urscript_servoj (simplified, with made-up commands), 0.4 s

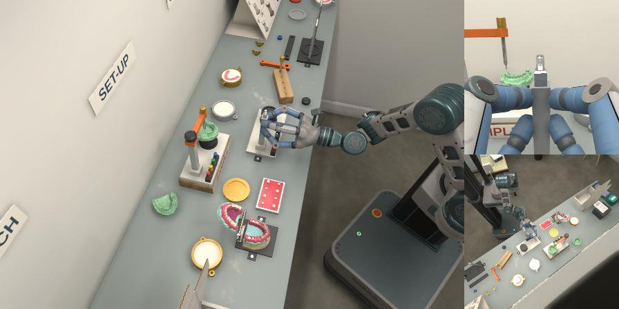R joints -7 101 41 114 -59 -49 85, 391 -547 138, 49 -87 0, -61 -34 -72, 23, tips 0 -22 155, 20 0 155, 0 20 156, -21 0 156. Torso joints 518. Base. Camera 945 -125 947, -40 -42 -82, -72 70 0
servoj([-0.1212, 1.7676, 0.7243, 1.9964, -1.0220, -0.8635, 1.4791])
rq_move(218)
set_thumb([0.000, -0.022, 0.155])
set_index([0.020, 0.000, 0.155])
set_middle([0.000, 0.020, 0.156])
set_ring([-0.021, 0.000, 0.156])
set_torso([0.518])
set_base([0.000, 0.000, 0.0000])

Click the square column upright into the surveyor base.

servoj([-0.1301, 1.7773, 0.7658, 1.9790, -1.0411, -0.8679, 1.4511])
rq_move(242)
set_thumb([0.000, 0.009, 0.136])
set_index([-0.028, -0.003, 0.109])
set_middle([0.000, -0.029, 0.107])
set_ring([0.028, -0.002, 0.108])
set_base([0.000, 0.000, 0.0003])
